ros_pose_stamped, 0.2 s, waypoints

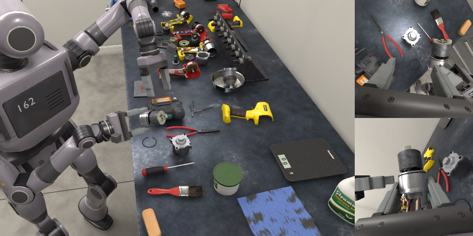R 441 185 151, 44 89 -7, 46 -29 -84, 54. L 430 279 212, 41 -23 -88, -9 -97 21, 75. Camera 990 -399 876, -43 60 -67, 82 58 0
right_pose: {position: {x: 0.4409, y: 0.1849, z: 0.1506}, orientation: {x: -0.729, y: -0.043, z: -0.339, w: 0.592}}
right_gripper: {position: 0.0544}
left_pose: {position: {x: 0.4296, y: 0.2790, z: 0.2118}, orientation: {x: 0.970, y: -0.020, z: 0.214, w: 0.113}}
left_gripper: {position: 0.0752}

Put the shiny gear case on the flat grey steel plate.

right_pose: {position: {x: 0.4404, y: 0.1845, z: 0.1512}, orientation: {x: -0.727, y: -0.044, z: -0.341, w: 0.594}}
right_gripper: {position: 0.0399}
left_pose: {position: {x: 0.4262, y: 0.2279, z: 0.2173}, orientation: {x: 0.960, y: 0.032, z: 0.233, w: 0.154}}
